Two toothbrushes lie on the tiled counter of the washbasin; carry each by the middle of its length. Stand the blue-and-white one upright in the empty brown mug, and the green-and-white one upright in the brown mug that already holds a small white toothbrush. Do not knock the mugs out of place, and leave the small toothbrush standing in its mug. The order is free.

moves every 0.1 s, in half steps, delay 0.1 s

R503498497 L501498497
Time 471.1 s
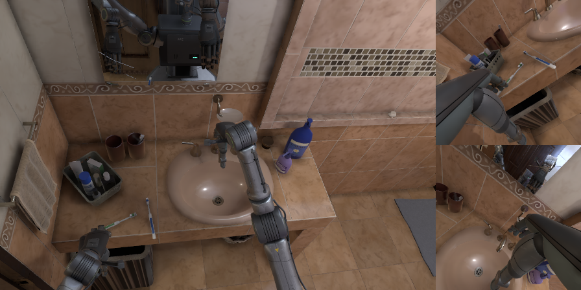C552 R532730419500600500485500599114t518487647i525624648m505625649r485625645l467623622e574739351 L437790340500600500515500401114t518513647i525376648m505376649r485375645l467377622e415732232

Lm500502500
Li498500500m500523498r500512501l500503502
Li495500500m500552482r500549492l502526508
Li494500499m502564454r502570465l507563495
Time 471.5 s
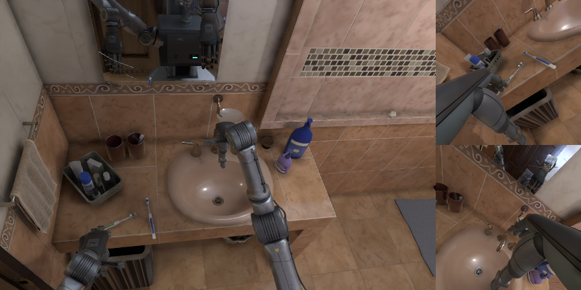C552 R532730419500600500485500599114t518487647i525624648m505625649r485625645l467623622e574738351 L437790340500600500515500401106t518513647i523376648m505402645r485394645l467385626e414732232

Li495500499m503546449r503559437l509572461
Lm502520464r503528448l506546446
Lr501506474l502513457
Lm500501492l499498481
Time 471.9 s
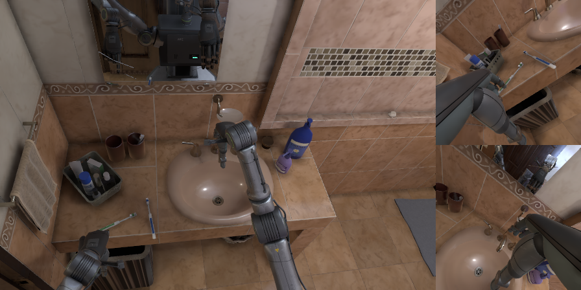C552 R532730419500600500485500599114t518487647i525624648m505625649r485625645l467623622e574738351 L437790340500600500515500401083t518513647i518376647m507448594r488453584l475455578e414732232

Lr500500497l500498494
L502496499m500500496r500500497l501500498
R503494497e498496501 L502492499r500499496l501500498
R503488497e498490501 L502486499r500500498e501486504
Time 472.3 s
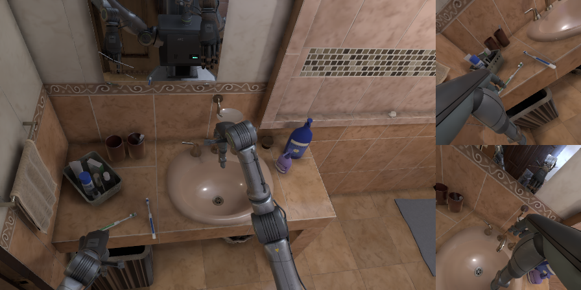C552 R532730419500600500485500599114t518487647i525624648m505625649r485625645l467623622e574738351 L437790340500600500515500401083t518513647i518376647m507448589r488453581l475453572e415732232

R503478497e498480501 L501476497r500499498l500500499e499478503
R501470497e498470501 L501468497e499470503
R501460497e497462499 L501460497e499460503
R503452497e497452499 L501452497e501452504
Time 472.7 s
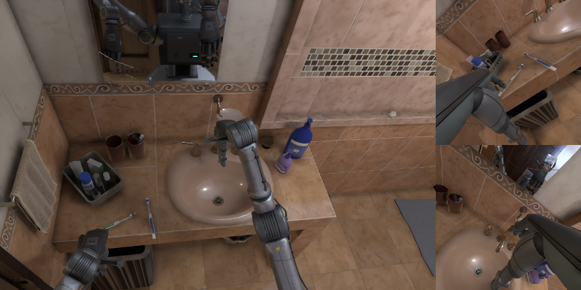C552 R532725419500600500485500599114t518487647i525624648m505625649r485625645l467623622e574734351 L437786340500600500515500401083t518513647i518376647m507448589r488452579l475453571e415728232

R503444497e498440492 L503444497e503444503
R503436497e497428484 L503436497e507440502
R504432499e497416476 L502430499e509436501
R504432499e498422480 L502432499e507438502
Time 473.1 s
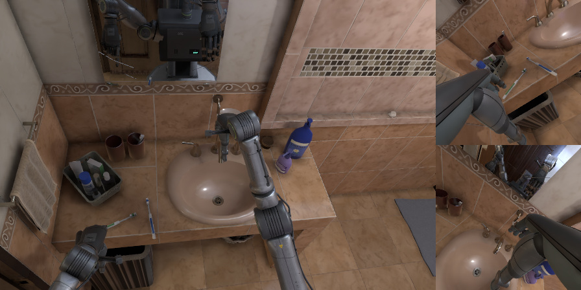C552 R532716419500600500485500599114t518487647i525624648m505625649r485625645l467623622e574723349 L437776340500600500515500401083t518513647i518376647m507448589r488452579l475453571e415719232

R503436497e498428486 L502436499e503438503
R501440497e497440497 L501440497e501442504
R501442497e499446503 L501442497e499442503
R503440497e497440497 L501438497e501440502
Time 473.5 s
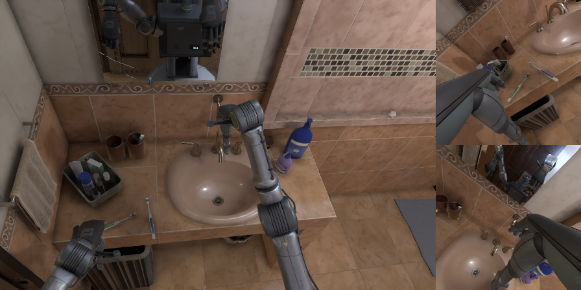C552 R532706419500600500485500599114t518487647i525624648m505625649r485625645l467623622e574712348 L437766340500600500515500401083t518513647i518376647m507448589r488452579l475453571e416709232

R503442497e499446503 L501440497e501442504
R503442497e499442498 L501440497e501440504
R503442497e499440496 L501440497e501440504
R504442499e497442499 L502442499e501442504
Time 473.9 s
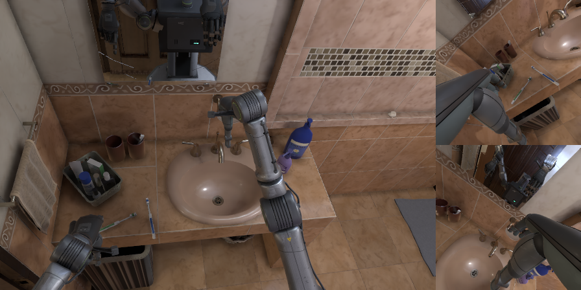C552 R532697419500600500485500599114t518487647i525624648m505625649r485625645l467623622e574703348 L437757340500600500515500401083t518513647i518376647m507448589r488452579l475453571e416700232

R503440497e499438496 L504440499e501440504
R503442497e499446503 L503440497e499440504
R503440497e497442499 L503438497e501440504
R503442497e499446504 L501440497e499442504
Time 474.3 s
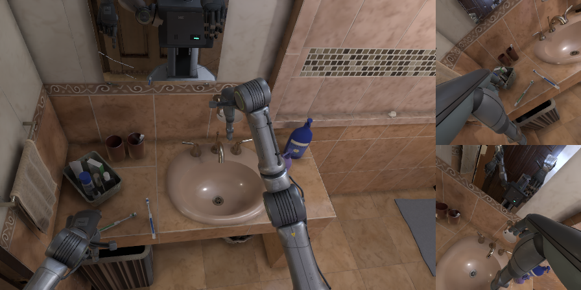C552 R532687420500600500485500599114t518487647i525624648m505625649r485625645l467623622e574694348 L437748340500600500515500401083t518513647i518376647m507448589r488452579l475453571e416691232

R503440497e499440498 L501438497e501440504
R503442497e498444501 L501440497e499440504
R503440497e498438494 L501438497e501440504
R505440496e497442499 L502440499e501440504
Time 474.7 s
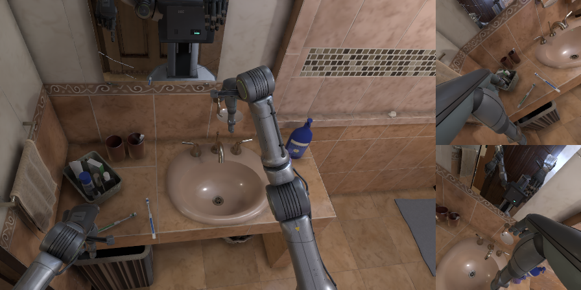C552 R532678420500600500485500599114t518487647i525624648m505625649r485625645l467623622e574685348 L437738340500600500515500401083t518513647i518376647m507448589r488452579l475453571e416681231

R503440497e498436494 L502438499e503440503
R505442496e498442501 L503440497e501440504
R503440497e498438494 L503438497e501440504
R505442494e499448504 L503442497e499442504
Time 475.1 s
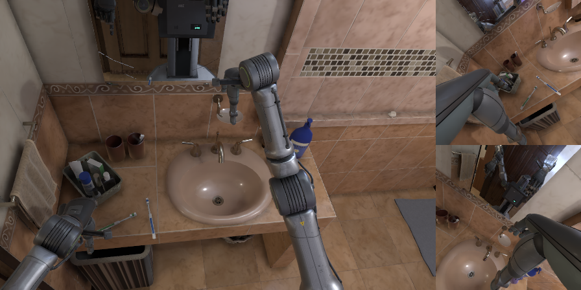C552 R532669420500600500485500599114t518487647i525624648m505625649r485625645l467623622e574675348 L437729340500600500515500401083t518513647i518376647m507448589r488452579l475453571e416672231

R503442497e498444501 L501440497e501440504
R503442497e498444501 L501440497e501440504
R503442497e497440499 L502440499e501440504
R503440495e497442499 L503440497e501440504
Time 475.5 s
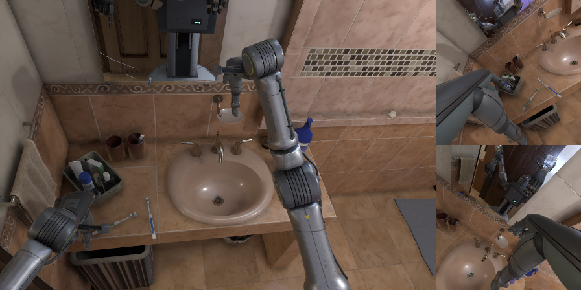C552 R532659420500600500485500599114t518487647i525624648m505625649r485625645l467623622e574666348 L437720340500600500515500401083t518513647i518376647m507448589r488452579l475453571e416663231

R505440494e499438496 L503438497e501440504
R505442496e499442498 L503440497e501440504
R505442496e499440496 L501440497e501442504
R505442496e499442496 L501440497e501442504
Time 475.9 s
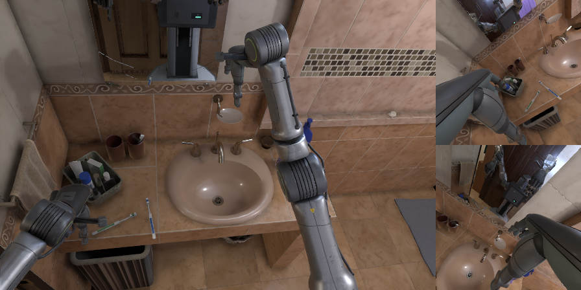C552 R532649420500600500485500599114t518487647i525624648m505625649r485625645l467623622e574657348 L437709340500600500515500401083t518513647i518376647m507448589r488452579l475453571e416653231

R503444497e497444499 L501442497e501442504
R503444497e498444501 L503442497e501442504
R503444497e498446501 L503442497e499442504
R503442497e498444501 L504442499e499442504
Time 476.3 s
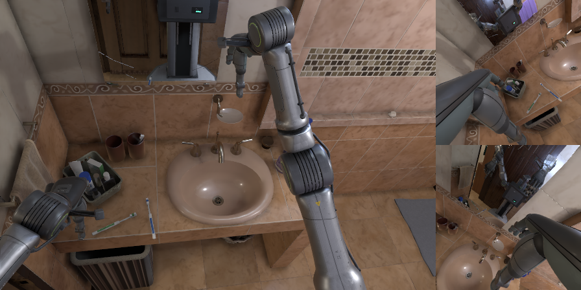C552 R532641420500600500485500599114t518487647i525624648m505625649r485625645l467623622e574648348 L437701340500600500515500401083t518513647i518376647m507448589r488452579l475453571e416644231

R505446496e499452509 L501444497e497442505
R505450494e500464519 L501450497e495446506
R505460496e501474523 L501458497e494452506
R503468497e498476515 L504466499e495462506
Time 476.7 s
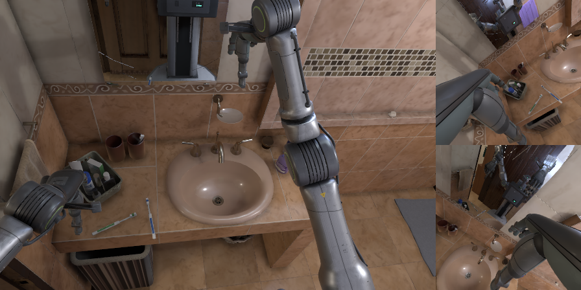C552 R532632420500600500485500599114t518487647i525624648m505625649r485625645l467623622e574641351 L436693340500600500515500401083t518513647i518376647m507448589r488452579l475453571e415636232

R503476497e499478504 L503474497e499472504
L503482497
hold
hold
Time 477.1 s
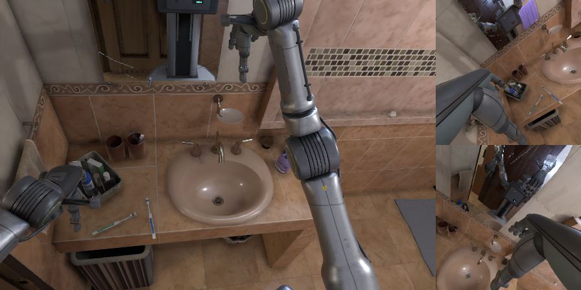C552 R532630420500600500485500599114t518487647i525624648m505625649r485625645l467623622e574639352 L437690340500600500515500401083t518513647i518376647m507448589r488452579l475453571e414633232

hold
hold
hold
hold
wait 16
